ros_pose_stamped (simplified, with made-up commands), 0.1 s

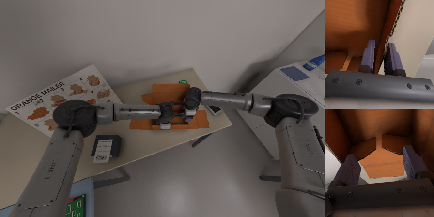R 507 -204 80, 0 0 -100, 99 -11 0, 80. L 460 -60 59, 1 0 -100, -99 11 0, 21. Base. Head -9 60. Camera 226 -11 679, 49 -8 -87, -16 -99 0
right_pose: {position: {x: 0.5074, y: -0.2044, z: 0.0796}, orientation: {x: -0.747, y: -0.665, z: -0.001, w: 0.001}}
right_gripper: {position: 0.0797}
left_pose: {position: {x: 0.4604, y: -0.0605, z: 0.0593}, orientation: {x: -0.665, y: 0.746, z: 0.000, w: 0.003}}
left_gripper: {position: 0.0209}
base: {forward: 0.0000, left: 0.0000, turn_left: 0.000}
head: {pan: -0.158, tilt: 1.049}

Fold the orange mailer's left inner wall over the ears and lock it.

right_pose: {position: {x: 0.5041, y: -0.2049, z: 0.0678}, orientation: {x: -0.747, y: -0.665, z: 0.005, w: 0.006}}
right_gripper: {position: 0.0804}
left_pose: {position: {x: 0.4614, y: -0.0555, z: 0.0893}, orientation: {x: -0.675, y: 0.738, z: 0.000, w: -0.003}}
base: {forward: -0.0002, left: 0.0000, turn_left: 0.000}
